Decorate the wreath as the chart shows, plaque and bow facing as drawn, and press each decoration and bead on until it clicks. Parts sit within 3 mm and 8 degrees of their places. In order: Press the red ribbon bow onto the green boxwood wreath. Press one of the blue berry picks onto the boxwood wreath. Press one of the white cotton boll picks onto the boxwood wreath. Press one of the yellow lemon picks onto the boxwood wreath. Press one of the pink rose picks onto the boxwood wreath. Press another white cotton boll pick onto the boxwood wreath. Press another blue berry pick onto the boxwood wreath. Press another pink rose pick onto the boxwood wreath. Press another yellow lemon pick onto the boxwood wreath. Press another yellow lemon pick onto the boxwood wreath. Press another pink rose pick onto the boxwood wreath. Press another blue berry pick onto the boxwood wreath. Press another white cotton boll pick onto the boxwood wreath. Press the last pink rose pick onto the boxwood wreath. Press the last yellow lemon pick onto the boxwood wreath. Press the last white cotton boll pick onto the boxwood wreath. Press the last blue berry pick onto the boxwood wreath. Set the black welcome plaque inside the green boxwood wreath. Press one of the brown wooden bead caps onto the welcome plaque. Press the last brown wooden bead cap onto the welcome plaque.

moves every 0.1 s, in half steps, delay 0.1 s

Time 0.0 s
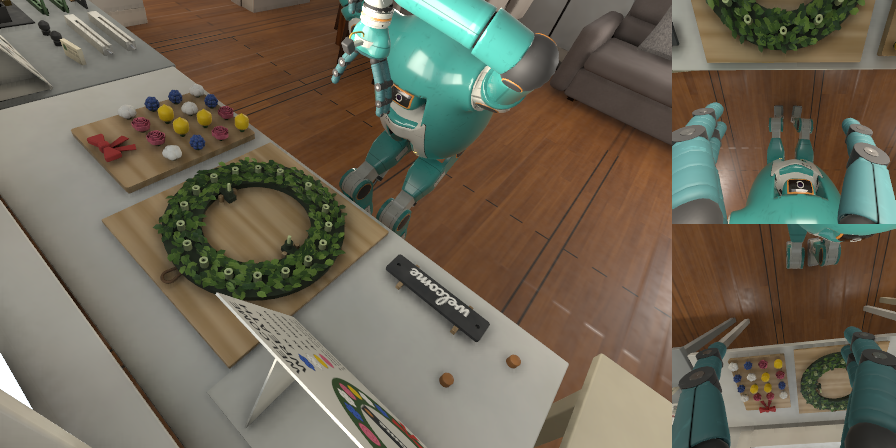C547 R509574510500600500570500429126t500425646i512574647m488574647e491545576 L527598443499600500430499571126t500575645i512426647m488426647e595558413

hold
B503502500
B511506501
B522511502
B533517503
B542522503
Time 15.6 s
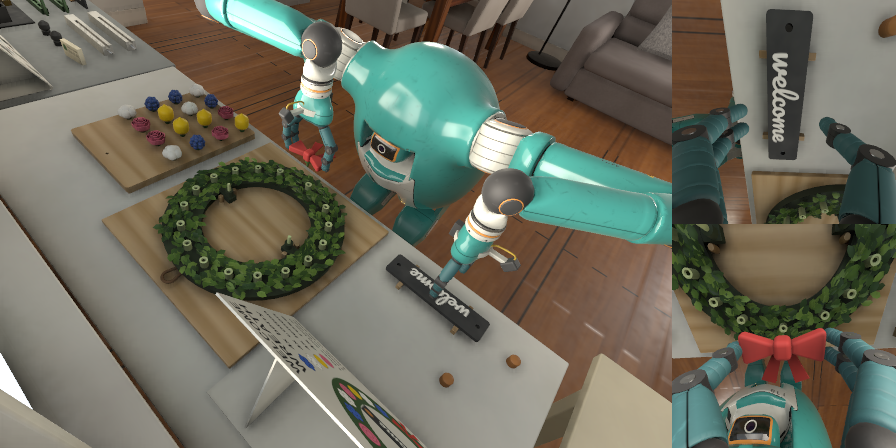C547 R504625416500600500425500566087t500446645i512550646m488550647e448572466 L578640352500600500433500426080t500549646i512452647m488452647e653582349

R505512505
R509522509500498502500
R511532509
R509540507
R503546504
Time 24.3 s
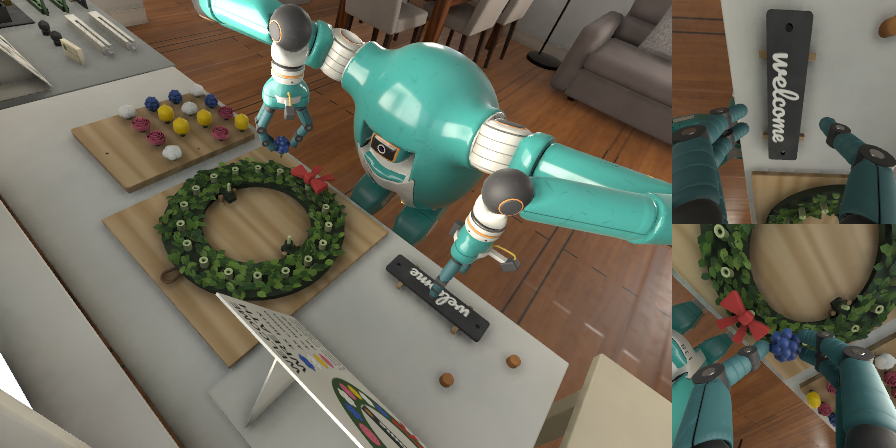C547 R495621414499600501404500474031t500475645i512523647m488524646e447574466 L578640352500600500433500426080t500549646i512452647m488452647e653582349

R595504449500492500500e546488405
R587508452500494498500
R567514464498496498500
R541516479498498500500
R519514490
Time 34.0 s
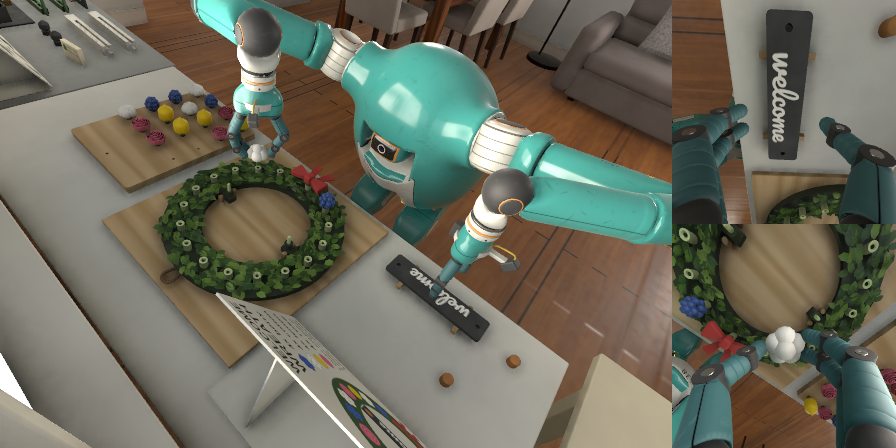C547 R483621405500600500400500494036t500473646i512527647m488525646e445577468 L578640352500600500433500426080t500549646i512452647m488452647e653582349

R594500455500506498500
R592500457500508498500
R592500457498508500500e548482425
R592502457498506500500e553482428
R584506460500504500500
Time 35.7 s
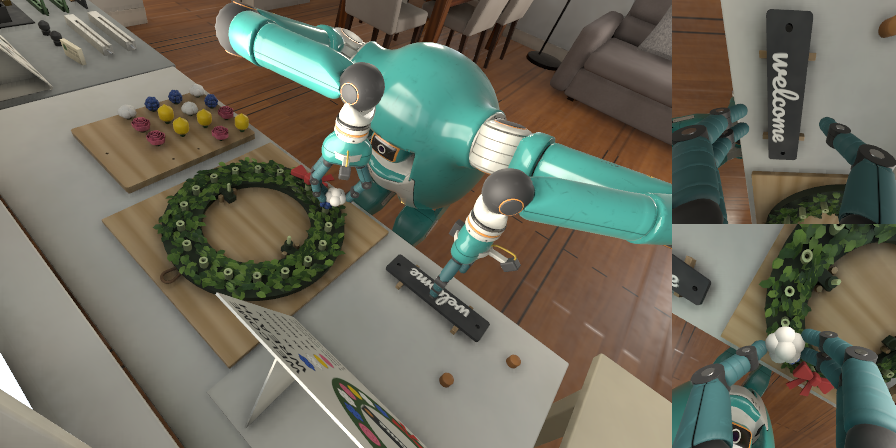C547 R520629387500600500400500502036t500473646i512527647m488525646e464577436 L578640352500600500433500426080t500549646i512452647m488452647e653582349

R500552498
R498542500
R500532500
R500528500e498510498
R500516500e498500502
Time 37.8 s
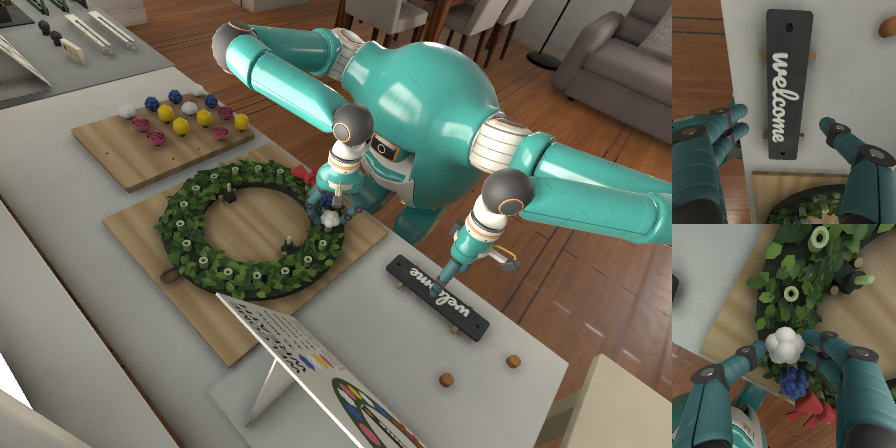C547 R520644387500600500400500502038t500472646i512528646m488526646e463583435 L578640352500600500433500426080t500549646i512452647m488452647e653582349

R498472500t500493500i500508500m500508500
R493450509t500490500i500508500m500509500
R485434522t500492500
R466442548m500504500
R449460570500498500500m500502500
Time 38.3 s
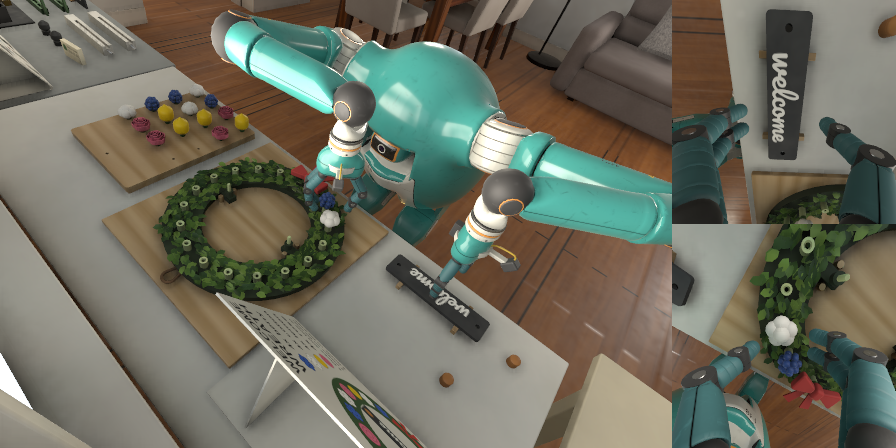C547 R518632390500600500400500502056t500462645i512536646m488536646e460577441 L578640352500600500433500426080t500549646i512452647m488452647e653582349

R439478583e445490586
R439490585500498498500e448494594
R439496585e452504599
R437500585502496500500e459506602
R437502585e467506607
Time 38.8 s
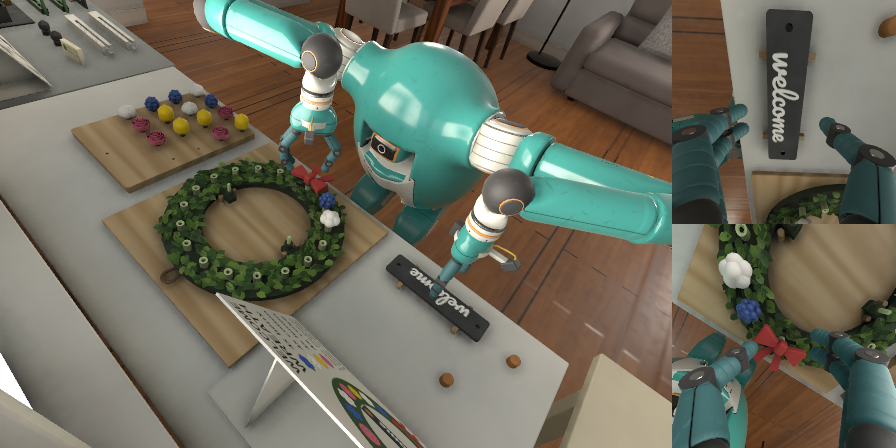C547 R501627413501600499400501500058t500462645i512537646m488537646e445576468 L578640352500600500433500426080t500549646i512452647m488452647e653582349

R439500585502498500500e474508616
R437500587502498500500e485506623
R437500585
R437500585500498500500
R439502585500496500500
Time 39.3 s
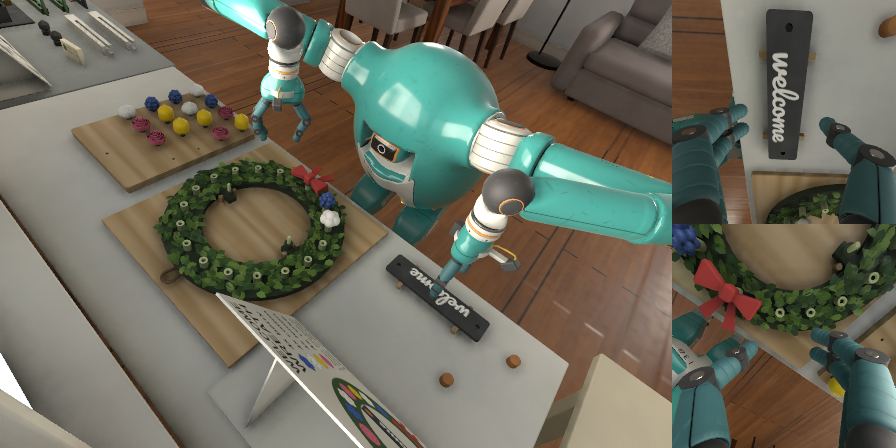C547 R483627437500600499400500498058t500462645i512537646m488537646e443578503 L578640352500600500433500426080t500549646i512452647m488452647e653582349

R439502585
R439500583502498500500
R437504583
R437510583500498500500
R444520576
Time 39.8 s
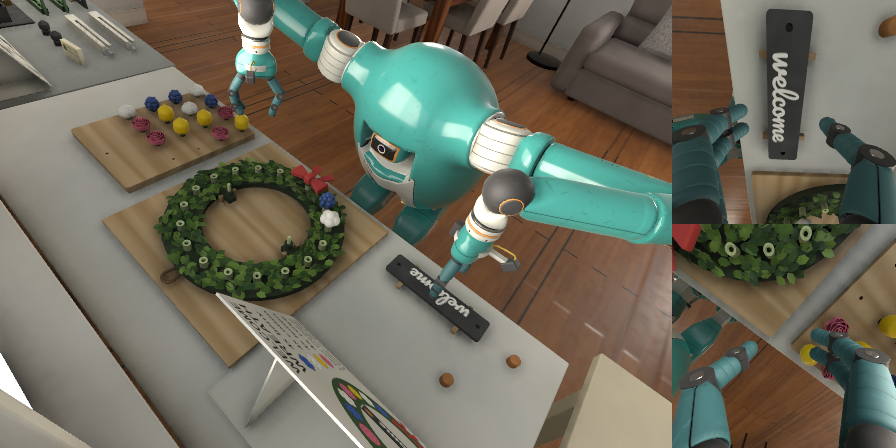C547 R466628460501600500400501496058t500462645i512537646m488537646e457579537 L578640352500600500433500426080t500549646i512452647m488452647e653582349

R456528561e555502563
R471530537e530506534
R486526516
R496516503
R500506500
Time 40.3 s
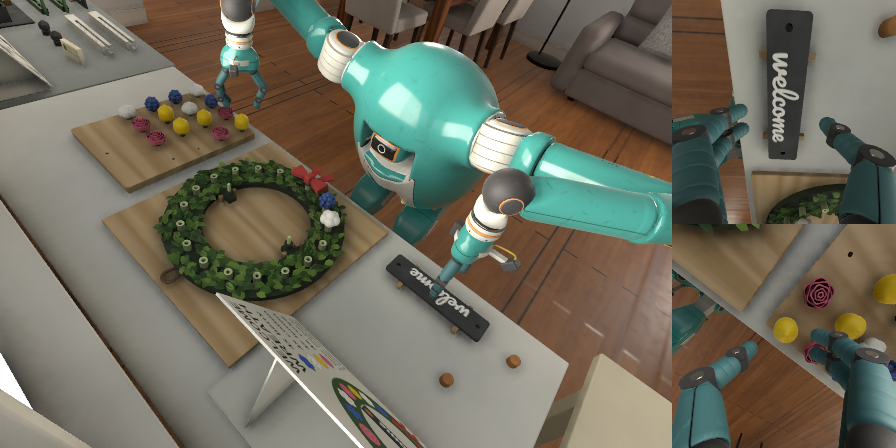C547 R458635472501600500400501495058t500462645i512537646m488537646e465579547 L578640352500600500433500426080t500549646i512452647m488452647e653582349

hold
hold
hold
R500512500500498502500t500505500i500495500m500495500
R500528500
R502540502t500505500i500495500m500495500
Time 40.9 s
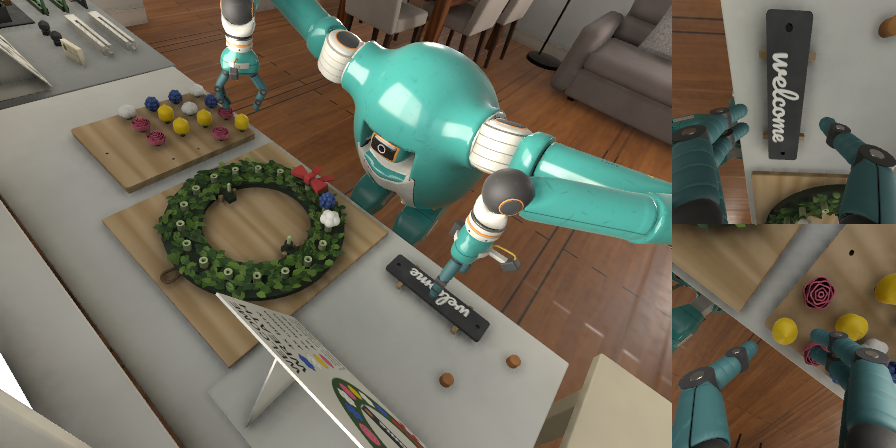C547 R458637472500600500400500494054t500464645i512535646m488535646e465579547 L578640352500600500433500426080t500549646i512452647m488452647e653582349

R502544502t500505500i500495500m500495500
R500538500t500505500i500495500m500495500
R500528500t500505500i500495500m500495500
R500520500t500505500i500495500m500495500
R500510500t500505500i500495500m500495500
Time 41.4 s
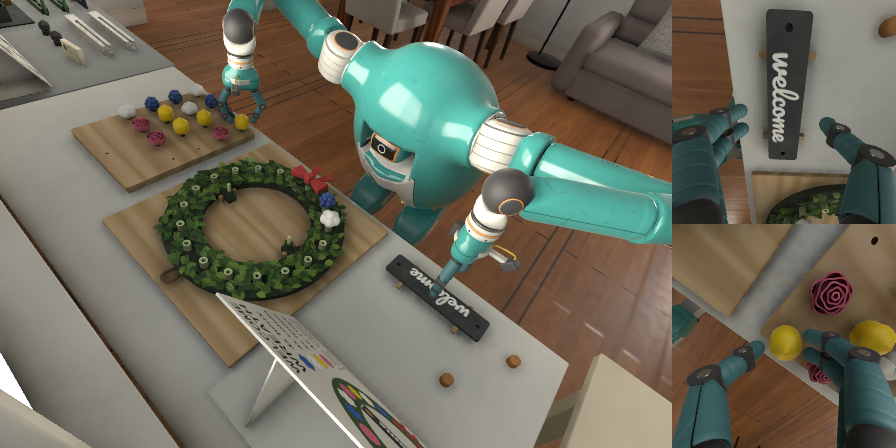C547 R458647472500600500400500494039t500471645i512528646m488528646e465579546 L578640352500600500433500426080t500549646i512452647m488452647e653582349

R500504500t500504500i500495500m500495500
Rt500504500i500495500m500496500
Rt500499500i500499500m500495500
Rt500505499i500496499m500496499
Rt500518494i500487496m500488496
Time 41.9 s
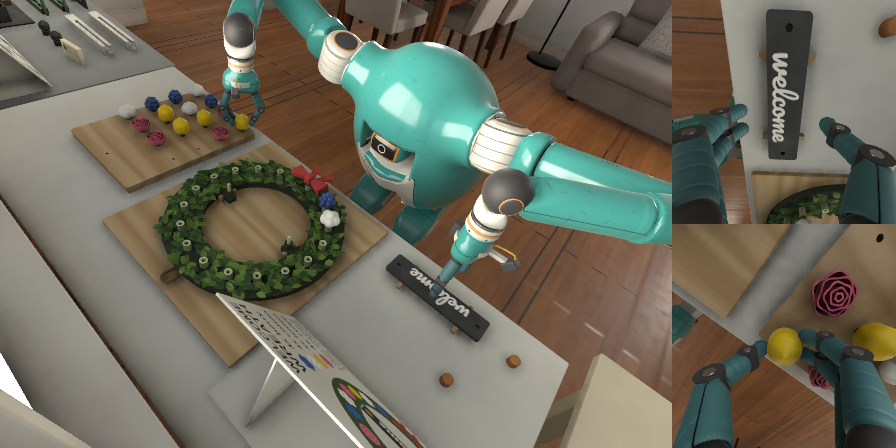C547 R458648472500600500400500494032t500474646i512523647m488522647e465579546 L578640352500600500433500426080t500549646i512452647m488452647e653582349

Rt500529488i500479493m500481493
Rt500530486i500478491m500478491
R500488500t500530486i500476491m500477491
R500470500t500529486m500476491
R502444496
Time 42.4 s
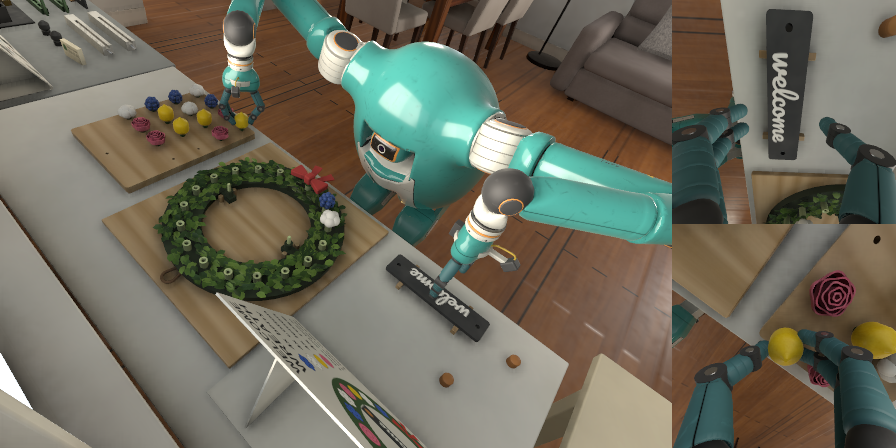C547 R458645472500600500400500494027t500478645i512522646m488522646e465579547 L578640352500600500433500426080t500549646i512452647m488452647e653582349

R507424489
R520416470500504498500
R530420449502508498500
R541436430502510500500
R548454419500510500500
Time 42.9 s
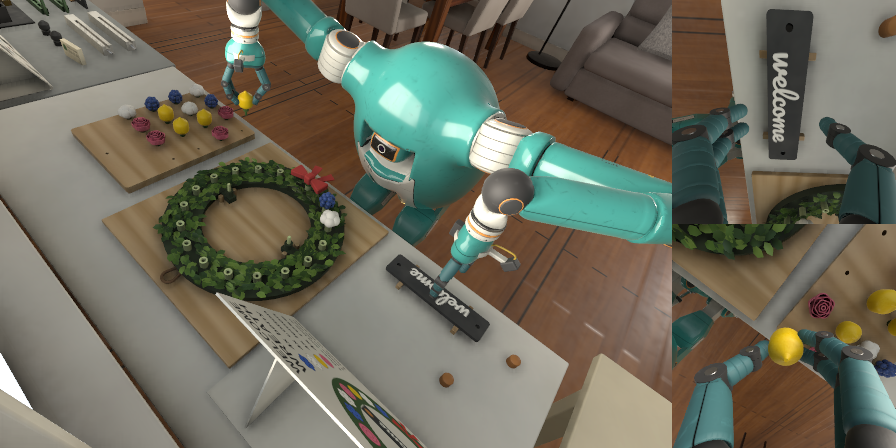C547 R464625461499600500400499499027t500478645i512522646m488522646e456579535 L578640352500600500433500426080t500549646i512452647m488452647e653582349

R553470412500512498500e436494381
R556480408500512498500e447490371
R556490408500512500500e462490368
R556496408500512500500e476490370
R556498406500512500500e488488372
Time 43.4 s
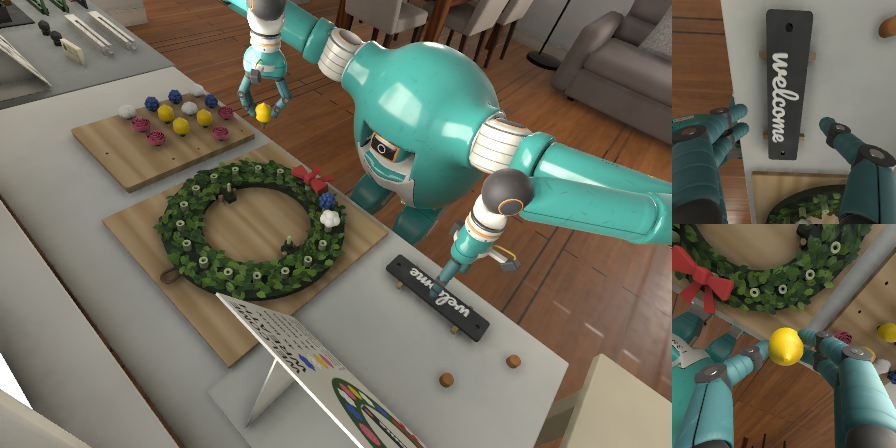C547 R479620437500600500401500510027t500478645i512522646m488522646e443577500 L578640352500600500433500426080t500549646i512452647m488452647e653582349

R558500406500512500500e502486373
R556500408500514500500
R556500408498514500500
R556500408498512500500
R556500408498510500500
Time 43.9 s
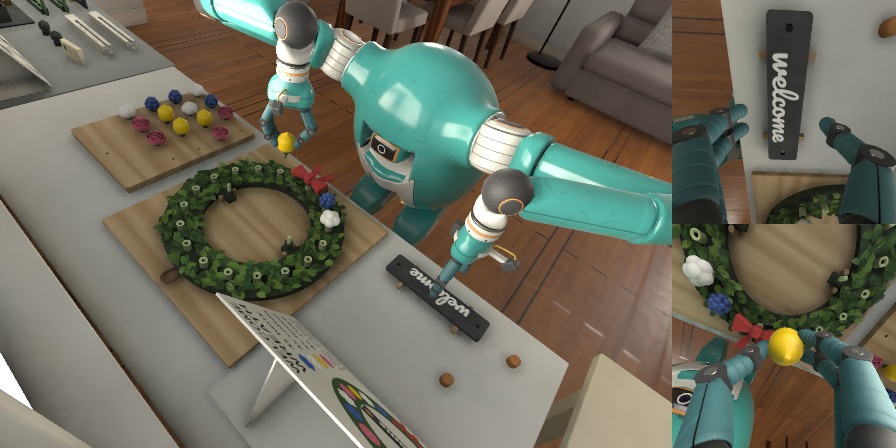C547 R495620411500600501403500522027t500478645i512522646m488522646e447574466 L578640352500600500433500426080t500549646i512452647m488452647e653582349

R556500408498512500500e544488407
R556500408498512500500e553486410
R556500408498512500500e557494414
R555500410498512500500e562496419
R551504416498508500500e561496431
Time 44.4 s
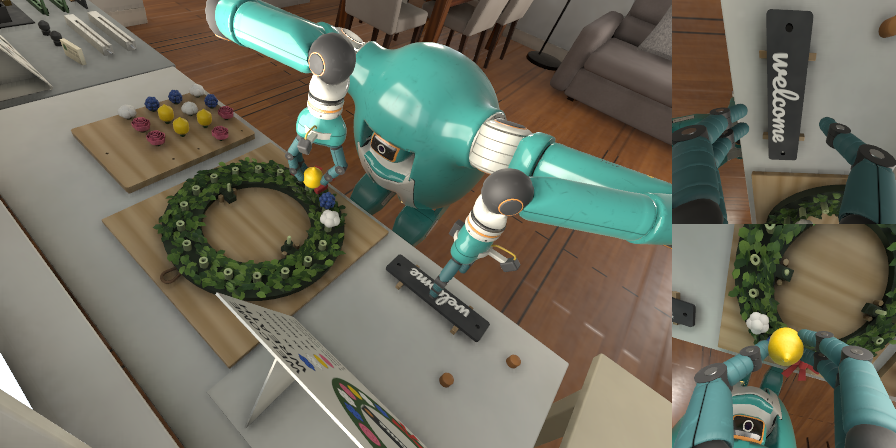C547 R511620386500600501406500533027t500478645i512522646m488522646e462572441 L578640352500600500433500426080t500549646i512452647m488452647e653582349

R543510427498506500500e556504440
R528514449
R516516472
R505510491
R502504498
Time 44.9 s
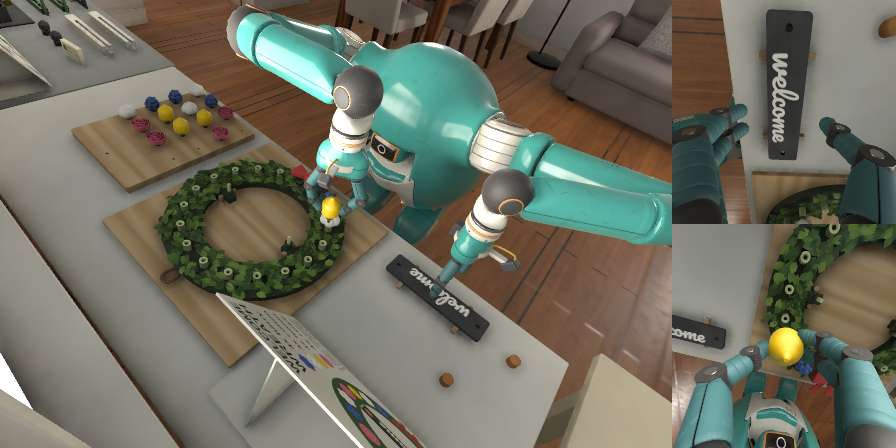C547 R518623374500600500407500536027t500478645i512522646m488522646e471573431 L578640352500600500433500426080t500549646i512452647m488452647e653582349

hold
hold
hold
R498514500
R498530500
R496546500
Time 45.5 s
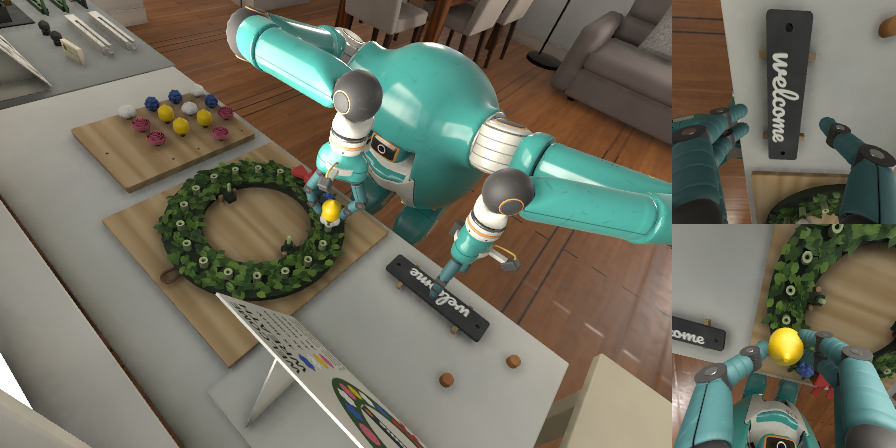C547 R518626374500600500407500536027t500478645i512522646m488522646e470575431 L578640352500600500433500426080t500549646i512452647m488452647e653582349

R498556500
R498552500
R500540500
R500532500
R500526500
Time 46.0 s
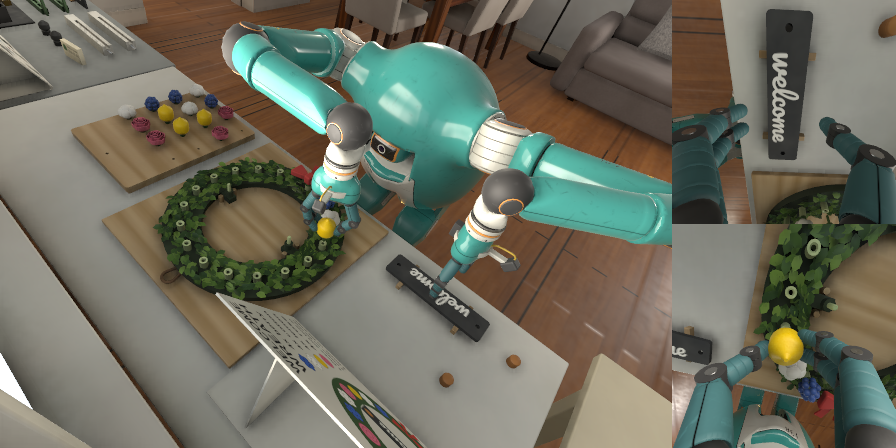C547 R518639373500600500407500536027t500478645i512522646m488522646e468581430 L578640352500600500433500426080t500549646i512452647m488452647e653582349

R500524500
R500526500
R500522500
R500520500
R498522500t500528487m500476490
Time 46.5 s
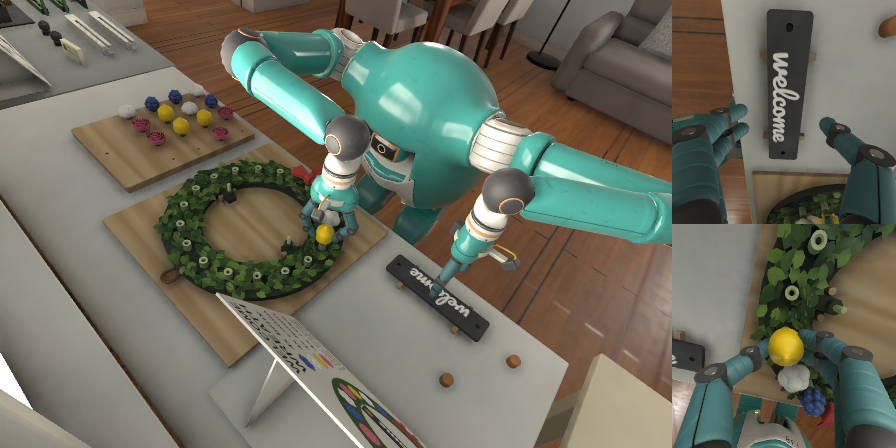C547 R518642374500600499407500536027t500478644i512523646m488522646e468584430 L578640352500600500433500426080t500549646i512452647m488452647e653582349

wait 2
R498508498t500515495i500487497m500488497
R500498498t500499500i500499500m500500501
R500496498t500499500i500501500m500501500
R500494498t500498500i500502500m500502500
R500482498t500497500i500503500m500503500
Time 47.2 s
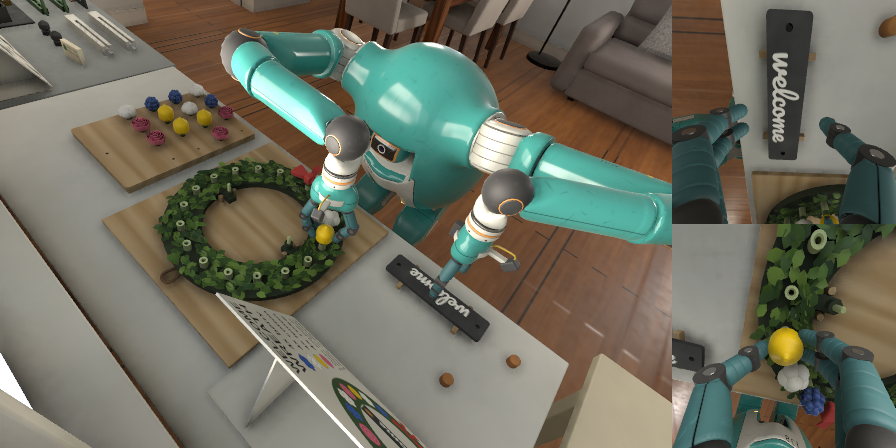C547 R518642374500600500407500536031t500476645i512524647m488524647e468583430 L578640352500600500433500426080t500549646i512452647m488452647e653582349

R498468502t500492500i500508500m500508500
R488450515t500484501i500516500m500517500
R476440531i500513500m500514500e480464532
R457450555502494500500e459468553
R439470573502490500500m500503500e441486571
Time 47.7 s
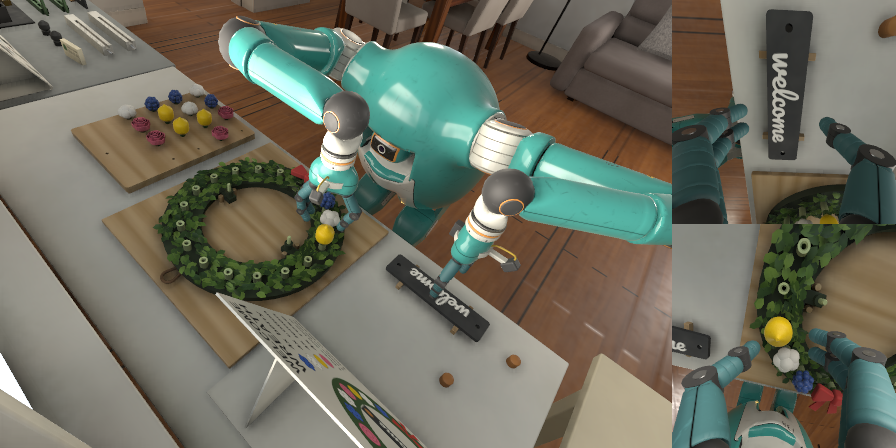C547 R514630378500600499406500535061t500461646i512539647m488539647e463576437 L578640352500600500433500426080t500549646i512452647m488452647e653582349

R429486582500486500500e433500584
R429496586500484500500e439504589
R431498586502484500500e446502594
R431498584502484500500
R429500584502484500500
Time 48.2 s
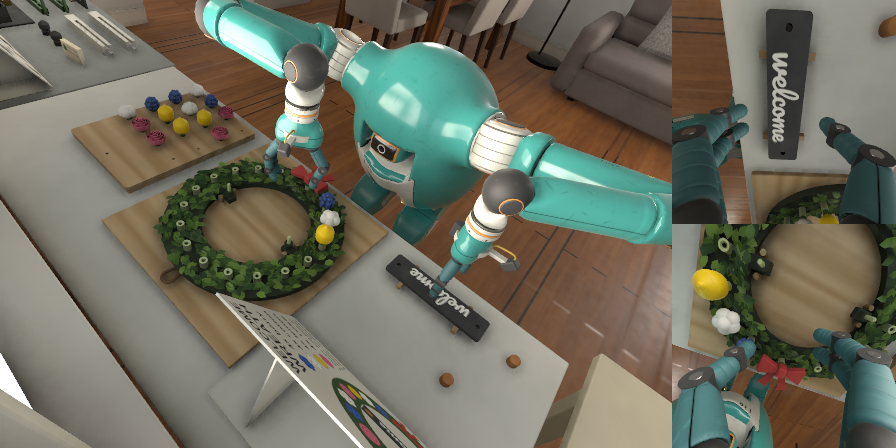C547 R495627401500600499402500522064t500459646i512540647m488541647e447577463 L578640352500600500433500426080t500549646i512452647m488452647e653582349

R429502584502484500500
R429502584502484500500
R429500584502484500500e486504615
R431500584500484500500
R431500584500484500500
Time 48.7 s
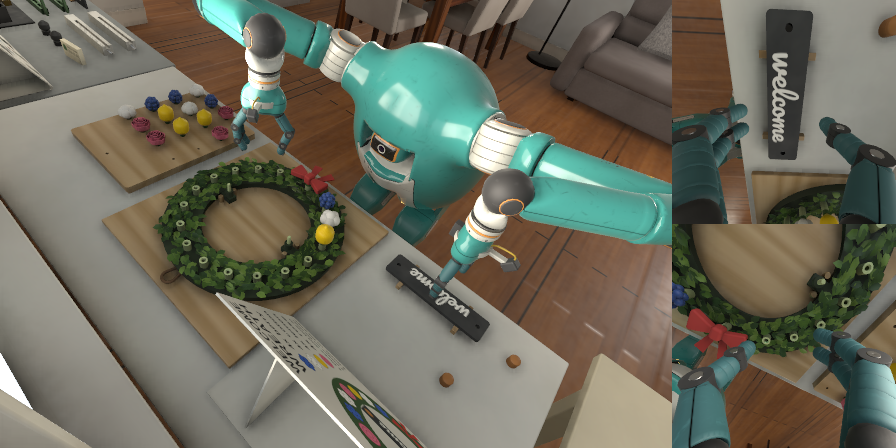C547 R475628424500600500400500507064t500459646i512540647m488541647e441580494 L578640352500600500433500426080t500549646i512452647m488452647e653582349

R429500584502484500500
R429500584502484500500
R431504584500484500500
R431510582500486500500
R439524573500488500500
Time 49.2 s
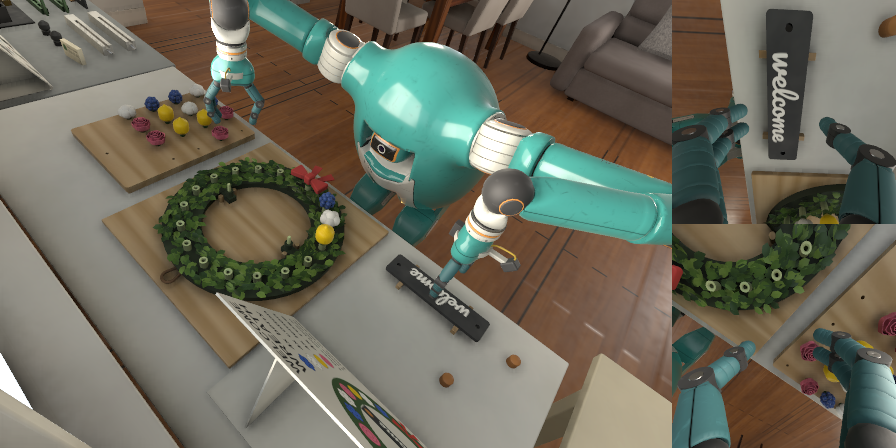C547 R455628448500600499400500492064t500459646i512540647m488541647e449581525 L578640352500600500433500426080t500549646i512452647m488452647e653582349

R448538560500490500500
R467538536
R486530514502498502500
R498516504
R500506500
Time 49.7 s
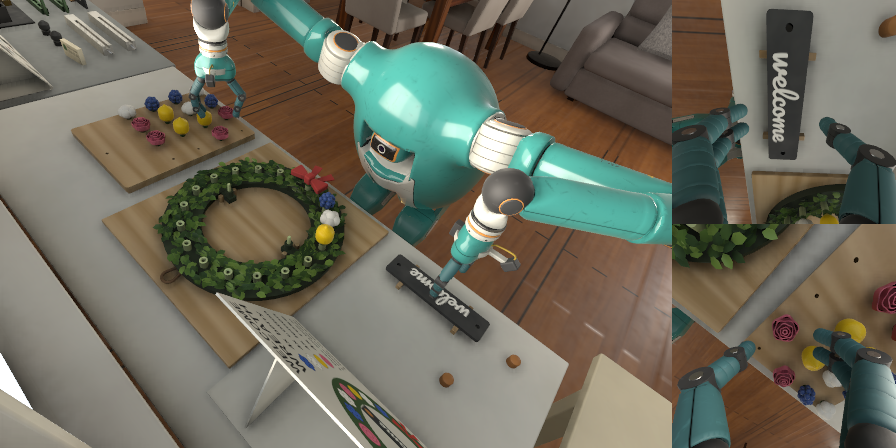C547 R446637459500600500401500486064t500459646i512540647m488541647e454580534 L578640352500600500433500426080t500549646i512452647m488452647e653582349

hold
hold
hold
R500512500t500505500i500495500m500495500
R500528500
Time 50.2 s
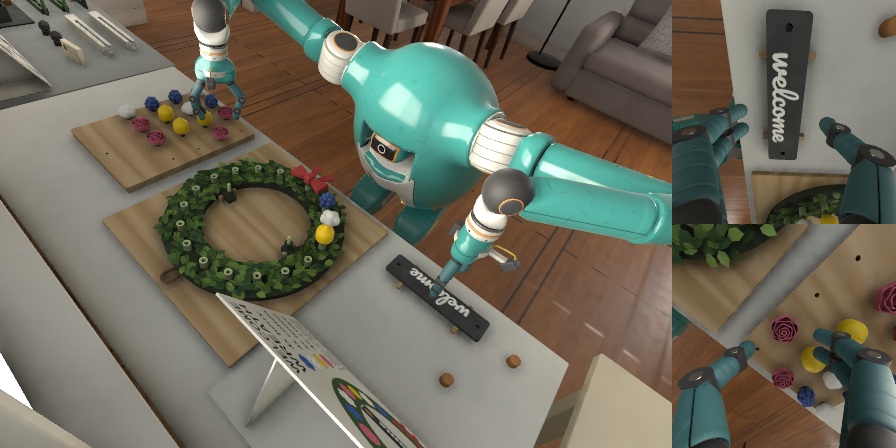C547 R446638459500600500401500486063t500460646i512539647m488540647e454581534 L578640352500600500433500426080t500549646i512452647m488452647e653582349

R500540500t500505500i500495500m500495500
R500544498t500505500i500495500m500495500
R500540498t500505500i500495500m500495500
R500532500t500506500i500495500m500495500
R500520500t500506500i500495500m500495500
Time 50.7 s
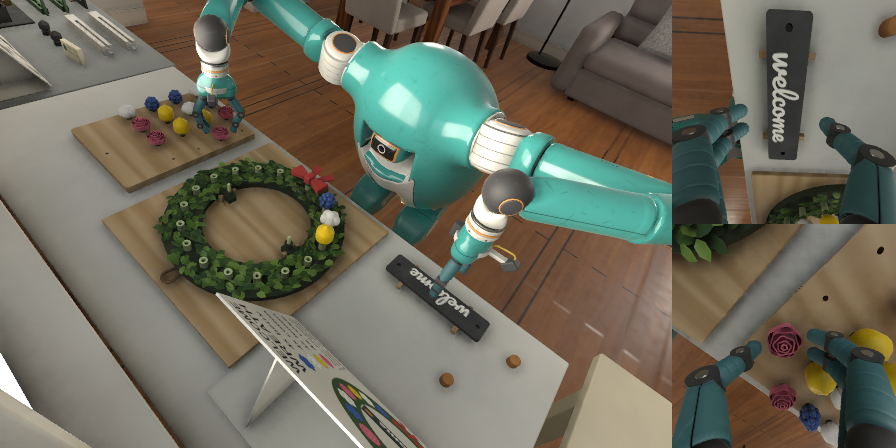C547 R446648459500600500401500486047t500468646i512532647m488532647e453582533 L578640352500600500433500426080t500549646i512452647m488452647e653582349

R500510500t500506500i500495500m500494500
Rt500506500i500494500m500494500
R500502500t500506500i500494500m500494500
Rt500501500i500494500m500494500
Rt500502499i500498499m500499499
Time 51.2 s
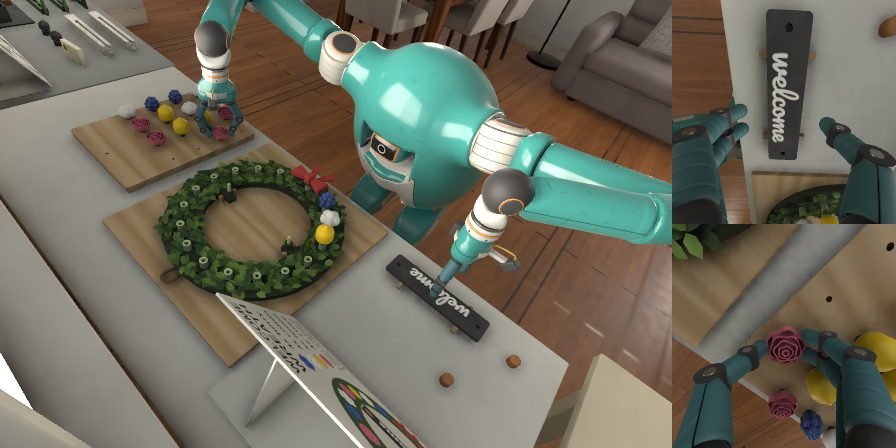C547 R446650459500600500401500486034t500474646i512526647m488525647e453582533 L578640352500600500433500426080t500549646i512452647m488452647e653582349

Rt500514495i500491497m500491497
Rt500526489i500483494m500484494
R500498500t500533484i500476491m500477491
R500486500t500531486
R500470500i500476491m500476491
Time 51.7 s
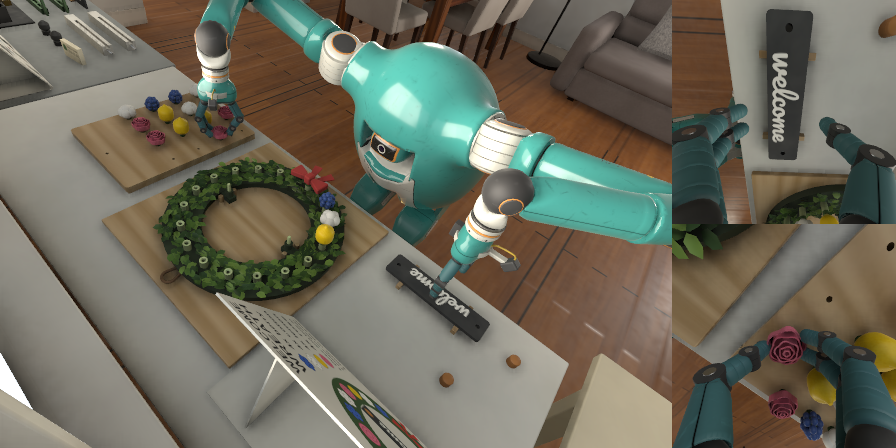C547 R446649459500600500401500486030t500477645i512525646m488524646e453582533 L578640352500600500433500426080t500549646i512452647m488452647e653582349

R502444496t500529487
R507422489500502500500i500475491
R522416470500508498500
R534420450500514498500
R545436433500520500500e463494423
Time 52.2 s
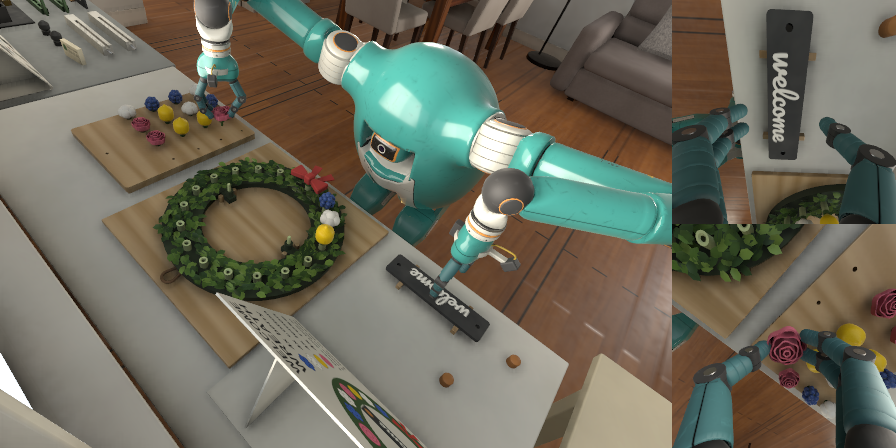C547 R450629452500600500400500492030t500477645i512525646m488524646e450581527 L578640352500600500433500426080t500549646i512452647m488452647e653582349

R552454422502522500500e463488407
R557470414502524500500
R557482410500524500500
R558490408500524500500
R560496409500526500500
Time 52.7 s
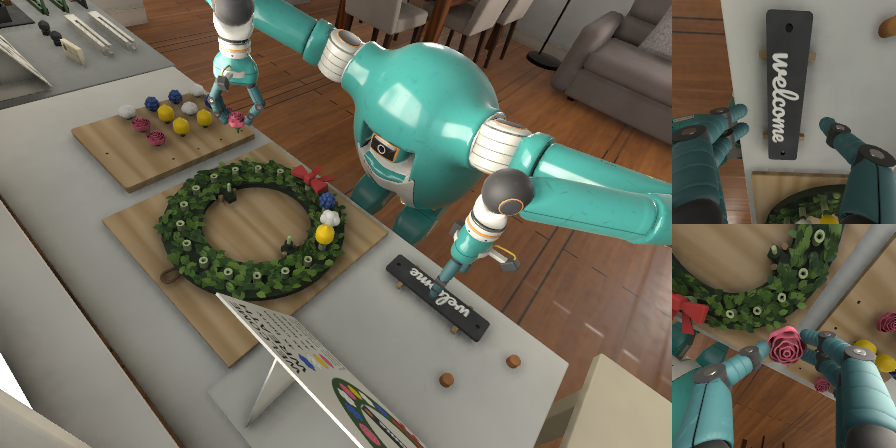C547 R466621429500600500401500514030t500477645i512525646m488524646e442579498 L578640352500600500433500426080t500549646i512452647m488452647e653582349

R560500409500526500500e501488393
R560498409498524500500e511486397
R560498409498524500500e519488398
R560502409500524500500e527490397
R560500409500524500500e534490401
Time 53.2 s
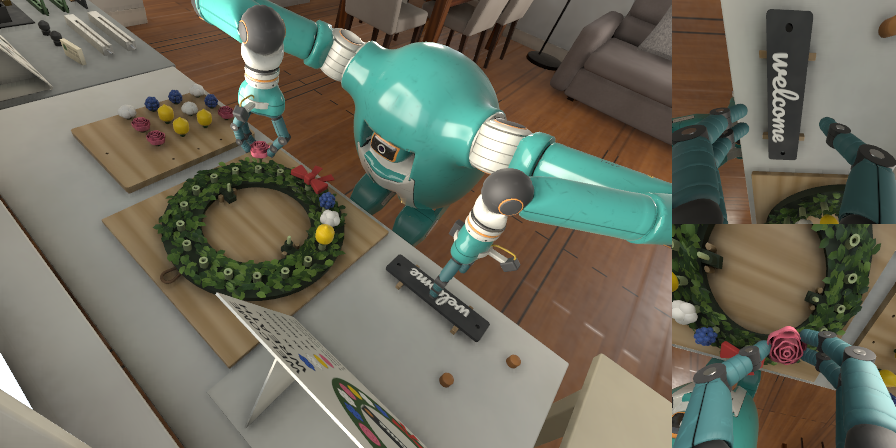C547 R482621404500600501407500537030t500477645i512525646m488524646e446576467 L578640352500600500433500426080t500549646i512452647m488452647e653582349

R559500411498524500500
R559500411498524500500
R560500409498524500500
R560500409498524500500
R557500410498524500500
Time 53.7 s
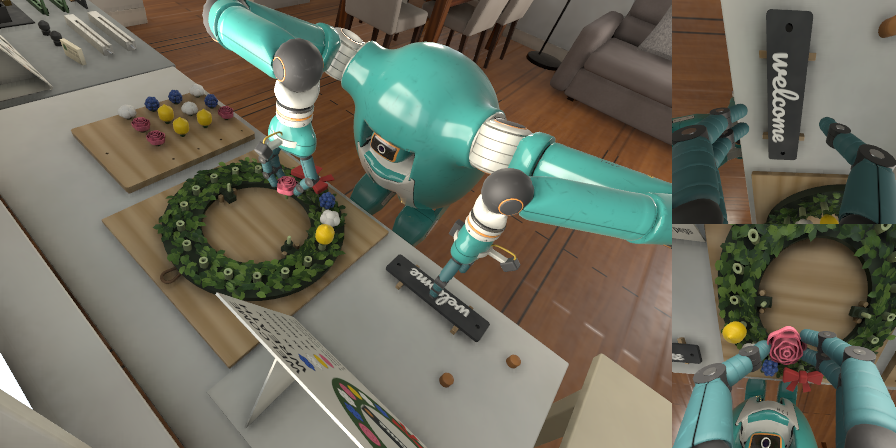C547 R499621379500600500418500557030t500477645i512525646m488524646e460574442 L578640352500600500433500426080t500549646i512452647m488452647e653582349

R555504416498518500500
R547510427498512500500
R532514450498508500500
R518516472
R505510489
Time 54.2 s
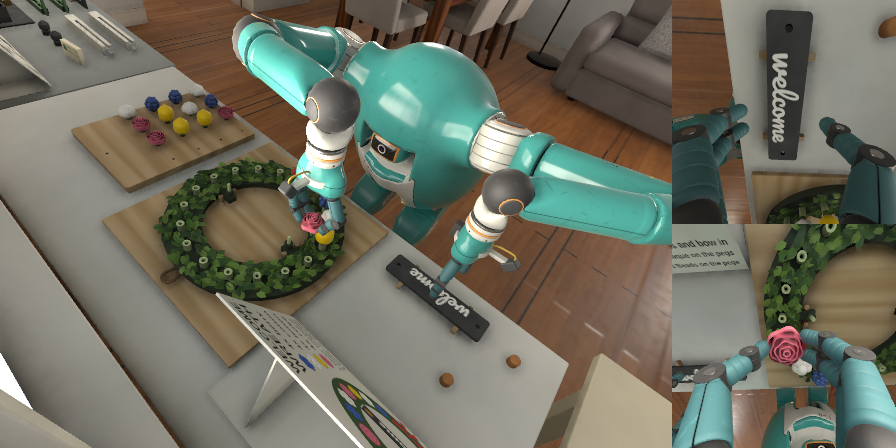C547 R510624362500600500425500566030t500477645i512525646m488524646e475576427 L578640352500600500433500426080t500549646i512452647m488452647e653582349

R500504498
hold
hold
hold
R498514500e498498502
R498530502
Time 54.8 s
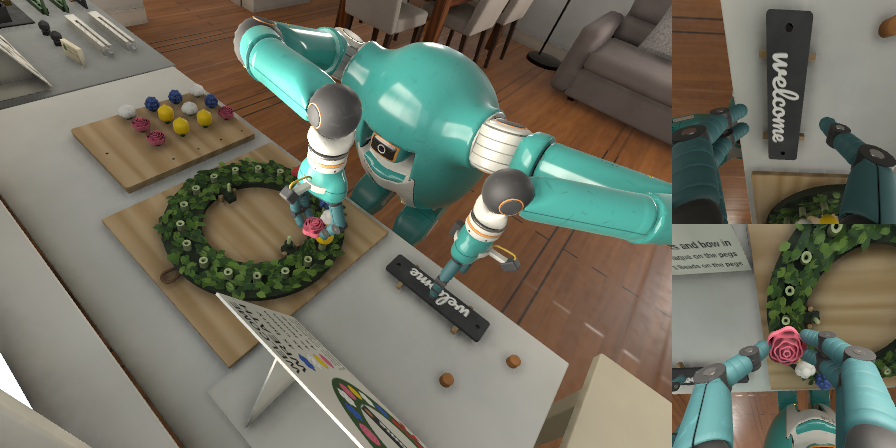C547 R510625362500600500425501566030t500477645i512525646m488524646e475576428 L578640352500600500433500426080t500549646i512452647m488452647e653582349

R498546502
R498556500
R498552500
R500540500
R500532500
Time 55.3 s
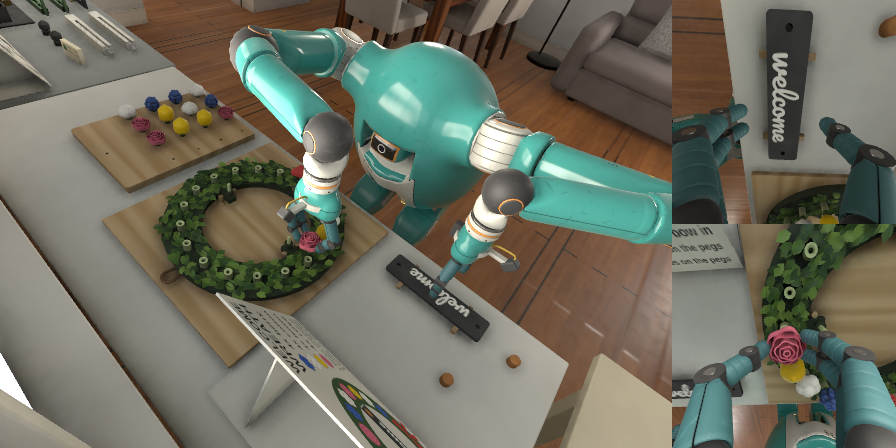C547 R510638362500600500425501566030t500477645i512525646m488524646e472582427 L578640352500600500433500426080t500549646i512452647m488452647e653582349

R500526500
R500526500
R500524500
R500522500500500502500
R498520500
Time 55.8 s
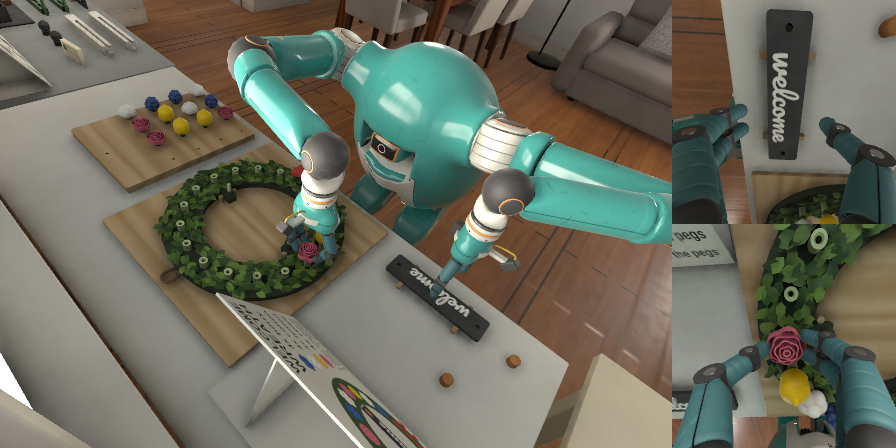C547 R510644362500600499425501566030t500477645i512525646m488524646e472585427 L578640352500600500433500426080t500549646i512452647m488452647e653582349

R498520500
hold
R496518500
hold
R496516500t500523491i500482495m500482495
R496508500t500508498i500494499m500494499
R496498500t500499500i500501500m500501500
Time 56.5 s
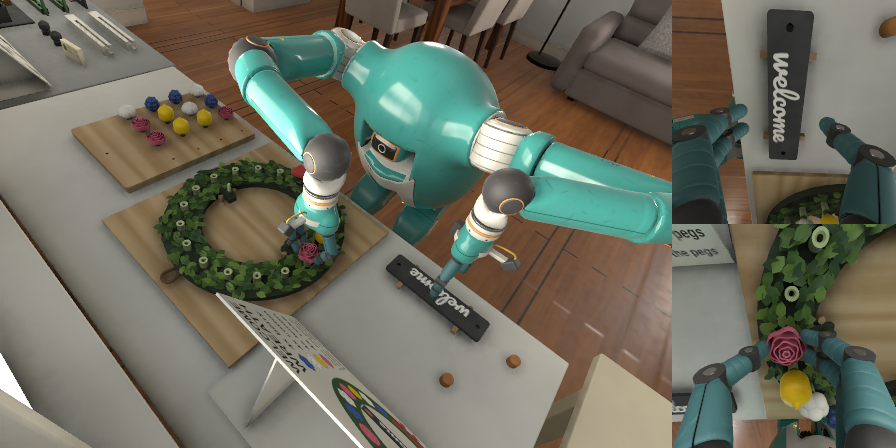C547 R510644362500600499425500566031t500476645i512525646m488524646e472585427 L578640352500600500433500426080t500549646i512452647m488452647e653582349

R496496500t500498500i500502500m500502500
R498494500t500498500i500503500m500503500
R498484500t500497500i500504500m500504500
R498470500t500488500i500512500m500512500
R493450509t500485500i500512500m500512500
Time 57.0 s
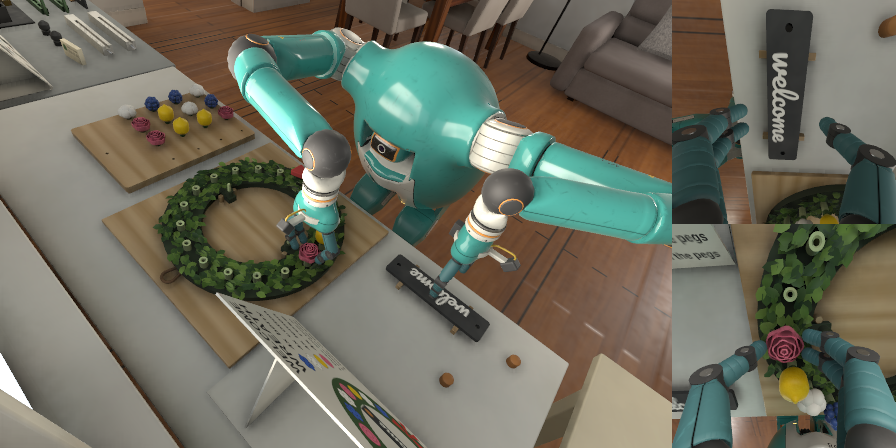C547 R510641362500600500425500566044t500469645i512531646m488530646e472583427 L578640352500600500433500426080t500549646i512452647m488452647e653582349

R485436522t500489500
R468444546500504500500t500496500
R449460568502508498500
R438478581502512498500
R437490585502516500500
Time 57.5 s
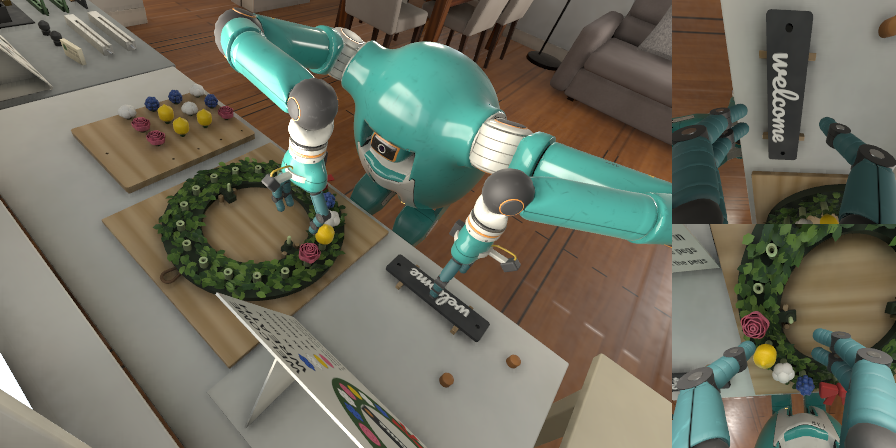C547 R499628376500600500429500570063t500459645i512540646m488539646e460577440 L578640352500600500433500426080t500549646i512452647m488452647e653582349

R439496585500518500500e443490586
R439500583500516500500
R437500583502516500500
R437500585502518500500
R437500585502518498500
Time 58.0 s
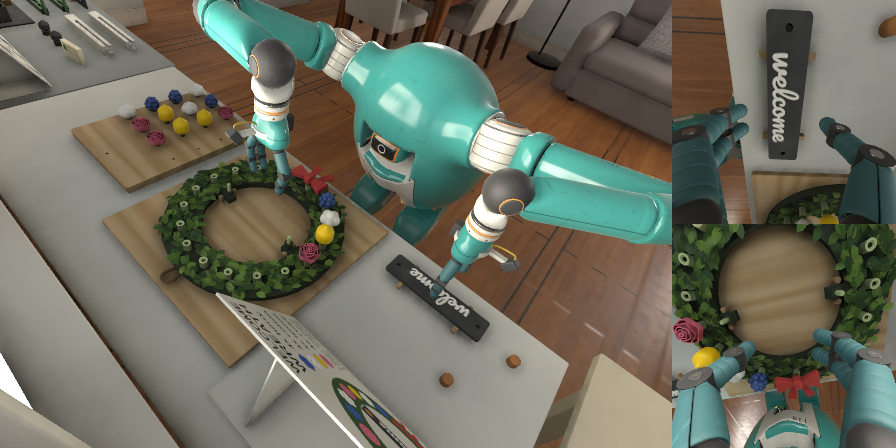C547 R482627399500600499441500581063t500459645i512540646m488539646e446576466 L578640352500600500433500426080t500549646i512452647m488452647e653582349

R437500585502518498500e476500600
R437502583502518500500
R437500583502516500500
R437500585500516500500
R437500585500518500500
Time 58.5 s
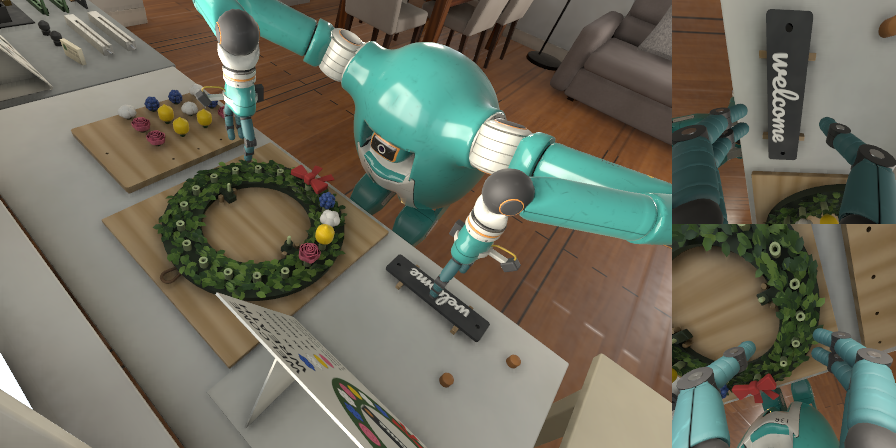C547 R464627423500600499456501590063t500459645i512540646m488539646e442578494 L578640352500600500433500426080t500549646i512452647m488452647e653582349

R437500583502518500500
R439500583502518500500
R439502583500516500500
R437500583500516500500
R437500583502518500500
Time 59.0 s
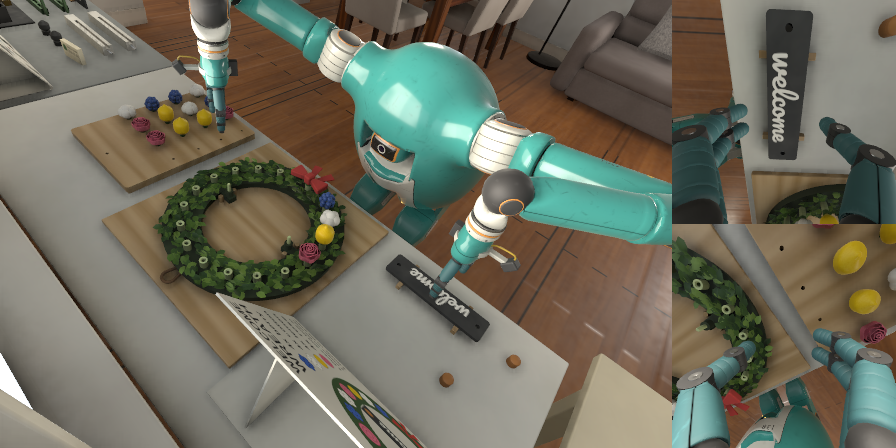C547 R447628446500600499471501596063t500459645i512540646m488539646e447580521 L578640352500600500433500426080t500549646i512452647m488452647e653582349

R437500585502518500500
R437500583500518500500
R437502583500518500500
R437506583500516502500
R438514581502516502500e531506544
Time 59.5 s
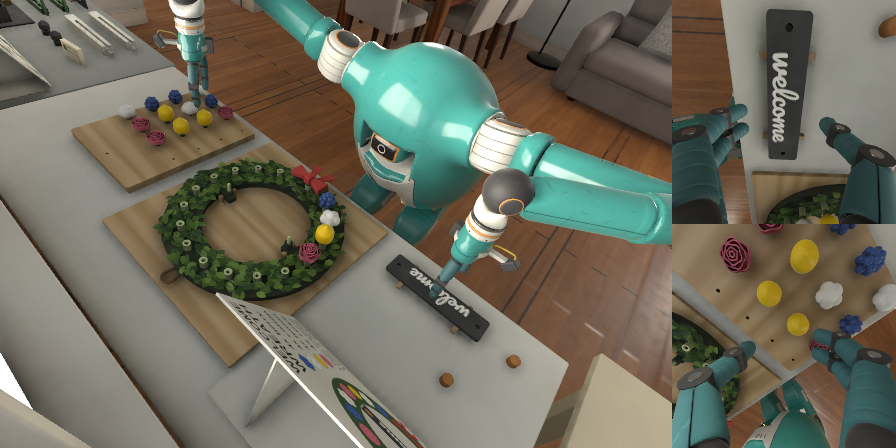C547 R429628469500600499488501599063t500459645i512540646m488539646e457580538 L578640352500600500433500426080t500549646i512452647m488452647e653582349

R447528570502512500500
R457538555500508500500
R475538535
R490530515
R498516502
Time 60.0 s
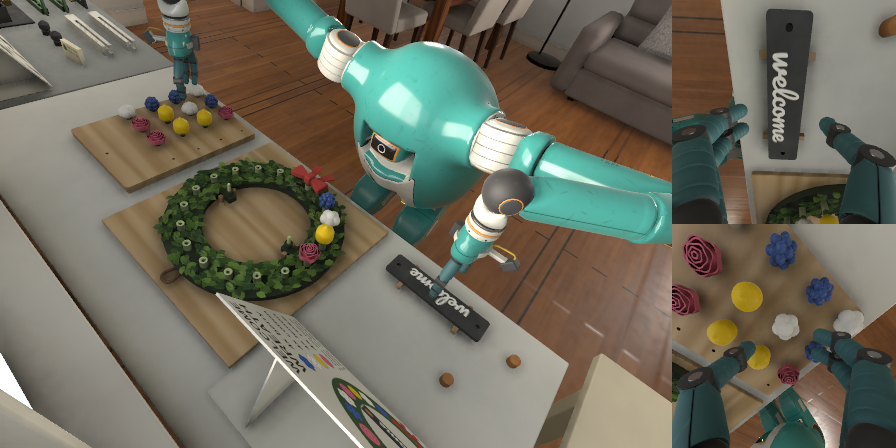C547 R420637482501600500494500600063t500459645i512540646m488539646e462581544 L578640352500600500433500426080t500549646i512452647m488452647e653582349

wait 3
R500500500
hold
hold
R500514500t500505500i500495500m500495500
R498528500
